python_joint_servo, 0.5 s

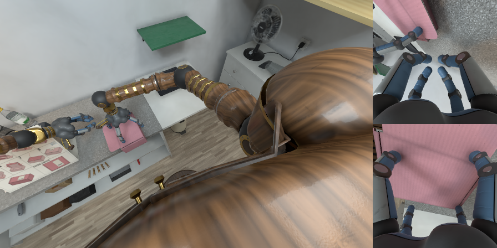R joints 9 69 -94 84 69 -83 104, 632 128 91, 0 1 -100, 89 -45 0, 195, tips 0 -108 178, 108 1 179, -1 108 179, -106 0 179. L joints 55 99 -138 92 16 25 60, 734 306 150, 36 -67 -64, -31 57 -76, 28, tips 0 24 179, 24 0 179, 0 -24 179, -24 0 179. Torso joints 523. Base. Camera 94 -29 849, 40 -24 -88, -51 -86 0
right.servo_j([0.162, 1.199, -1.647, 1.470, 1.205, -1.452, 1.810])
right.gripper.move(0.195)
right.move_thumb(0.000, -0.108, 0.178)
right.move_index(0.108, 0.001, 0.179)
right.move_middle(-0.001, 0.108, 0.179)
right.move_ring(-0.106, 0.000, 0.179)
left.servo_j([0.964, 1.719, -2.410, 1.608, 0.286, 0.431, 1.054])
left.gripper.move(0.028)
left.move_thumb(0.000, 0.024, 0.179)
left.move_index(0.024, 0.000, 0.179)
left.move_middle(0.000, -0.024, 0.179)
left.move_ring(-0.024, 0.000, 0.179)
torso.move(0.523)
base.move(0.000, 0.000, 0.000)

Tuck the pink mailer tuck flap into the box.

right.servo_j([0.191, 1.233, -1.693, 1.464, 1.241, -1.420, 1.420])
right.gripper.move(0.180)
right.move_thumb(0.000, -0.101, 0.180)
right.move_index(0.104, -0.001, 0.180)
right.move_middle(0.002, 0.103, 0.180)
right.move_ring(-0.106, 0.000, 0.178)
left.servo_j([1.017, 1.714, -2.386, 1.706, 0.301, 0.328, 1.039])
left.move_index(0.023, 0.000, 0.178)
torso.move(0.522)
